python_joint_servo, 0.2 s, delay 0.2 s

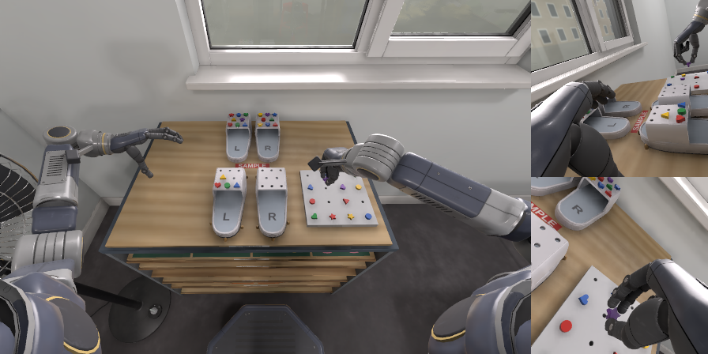R joints 57 74 -91 114 44 -73 55, 487 -181 133, 1 0 -100, 100 8 1, 12, tips 15 32 125, 24 59 126, 7 60 126, -10 41 62, -22 39 56. L joints 49 58 -38 43 105 -99 -66, 543 297 156, -8 -65 -76, -52 68 -52, 96, tips 15 23 117, 21 -116 118, 4 -117 119, -12 -117 115, -28 -114 95. Torso joints 541. Base. Head 0 52. Camera 109 0 622, 61 0 -79, 0 -100 0
right.servo_j([0.996, 1.294, -1.590, 1.988, 0.775, -1.267, 0.962])
right.gripper.move(0.012)
right.move_thumb(0.015, 0.032, 0.125)
right.move_index(0.024, 0.059, 0.126)
right.move_middle(0.007, 0.060, 0.126)
right.move_ring(-0.010, 0.041, 0.062)
right.move_little(-0.022, 0.039, 0.056)
left.servo_j([0.847, 1.009, -0.666, 0.744, 1.834, -1.732, -1.143])
left.gripper.move(0.096)
left.move_thumb(0.015, 0.023, 0.117)
left.move_index(0.021, -0.116, 0.118)
left.move_middle(0.004, -0.117, 0.119)
left.move_ring(-0.012, -0.117, 0.115)
left.move_little(-0.028, -0.114, 0.095)
torso.move(0.541)
base.move(0.000, 0.000, 0.000)
head.move(-0.003, 0.906)

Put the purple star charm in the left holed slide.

right.servo_j([0.605, 1.287, -1.542, 1.869, 0.688, -1.438, 1.204])
right.gripper.move(0.000)
right.move_thumb(0.015, 0.039, 0.124)
right.move_index(0.024, 0.056, 0.126)
right.move_middle(0.006, 0.057, 0.125)
right.move_little(-0.021, 0.039, 0.056)
left.servo_j([0.848, 1.009, -0.666, 0.746, 1.835, -1.733, -1.142])
left.move_index(0.021, -0.117, 0.117)
